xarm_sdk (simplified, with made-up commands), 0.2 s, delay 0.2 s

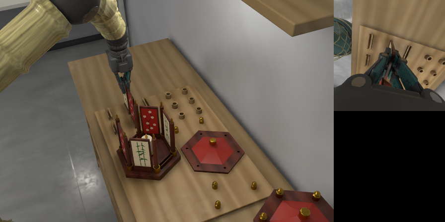R 769 81 133, 0 0 -100, 97 -24 0, 5. Base. Camera 274 -974 974, 41 64 -65, 81 -58 -5
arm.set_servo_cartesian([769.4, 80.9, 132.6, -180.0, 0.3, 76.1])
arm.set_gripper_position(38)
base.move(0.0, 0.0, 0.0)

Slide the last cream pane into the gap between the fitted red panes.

arm.set_servo_cartesian([767.8, 80.8, 150.7, -180.1, 0.3, 76.1])
arm.set_gripper_position(0)
